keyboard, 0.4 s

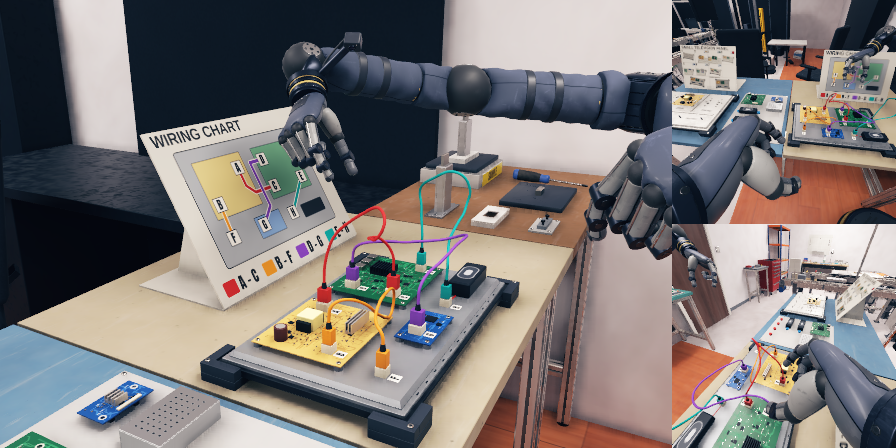R 3 201 884, 48 81 -34, -46 -9 -88, 40, tips 15 9 125, 15 85 125, 6 43 74, -10 41 66, -22 39 60. L 243 152 457, 4 81 58, 100 1 -9, 37, tips 15 -11 124, 15 -83 126, 7 -44 74, -10 -41 66, -22 -40 59. Camera 425, 0 31 95, 100 0 0

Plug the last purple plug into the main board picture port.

esc
